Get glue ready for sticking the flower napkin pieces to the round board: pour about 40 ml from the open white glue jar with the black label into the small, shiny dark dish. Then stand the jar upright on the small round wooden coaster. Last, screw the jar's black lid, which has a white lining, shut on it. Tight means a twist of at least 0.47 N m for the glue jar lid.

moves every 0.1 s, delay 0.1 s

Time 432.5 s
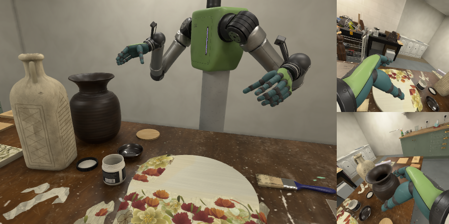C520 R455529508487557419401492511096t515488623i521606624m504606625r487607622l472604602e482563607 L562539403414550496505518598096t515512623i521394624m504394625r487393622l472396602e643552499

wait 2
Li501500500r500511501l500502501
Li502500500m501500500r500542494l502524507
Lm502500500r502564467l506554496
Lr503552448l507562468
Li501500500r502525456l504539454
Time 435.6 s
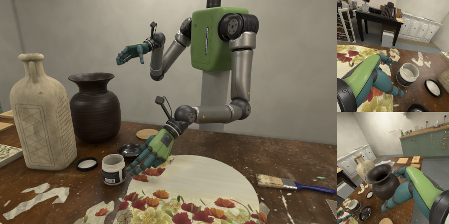C520 R455529508487557419401492511096t515488623i521606624m504606625r487607622l472604602e482563607 L473594396424565502503500600092t515507624i524400625m506399625r490460566l479461560e578577472

hold
hold
hold
hold
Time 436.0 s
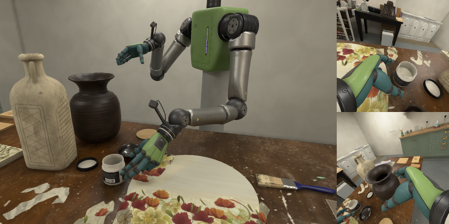C520 R455529508487557419401492511096t515488623i521606624m504606625r487607622l472604602e482563607 L469597396424565502503500600092t515507624i524400625m506399625r490460566l479461560e575577472

L491504496500500499500t500497500i500503500m500503500
L481507493t500493501
L477508495t500498500i500501500e481495491
L479508499t500494501i500502500m500503500e486495489
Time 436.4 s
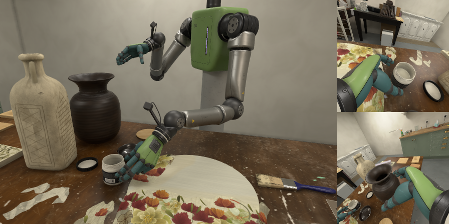C520 R455529508487557419401492511096t515488623i521606624m504606625r487607622l472604602e482563607 L464599394425566502503500600085t515503625i524402626m506402625r490460566l479461560e571576470

L481505500500499500500t500502500i500501500m501501500e486496492
L482503501i500501500
L489502501t500503499i500499500m500499500
hold
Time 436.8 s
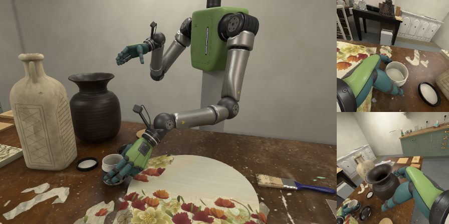C520 R455529508487557419401492511096t515488623i521606624m504606625r487607622l472604602e482563607 L456601394425566502502500600085t515503625i524403626m507403625r490460566l479461560e564575467

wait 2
Lt500497500i500502500m500503500
Lt500494500i500504500m500505500
Li500504500m500505500
Lt500495500i500504500m500505500
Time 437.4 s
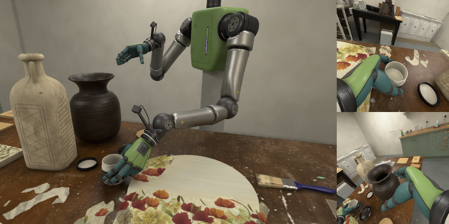C520 R455529508487557419401492511096t515488623i521606624m504606625r487607622l472604602e482563607 L456601394425566502502500600081t515501624i524405626m506405625r490460566l479461560e563574467

Lt499500500i500504500m500505500
Lt500501500i500504500m500505500
Lt500501500i500504500m500505500
Li500504500m500505500
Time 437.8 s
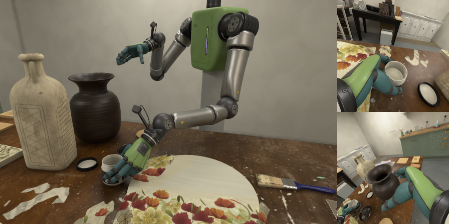C520 R455529508487557419401492511096t515488623i521606624m504606625r487607622l472604602e482563607 L456601394425566502502500600073t515499624i524410626m506411625r490460566l479461560e563574467

Li500504500m500505500
Li500504500m500505500
Li500504500m500499500
Li500504500
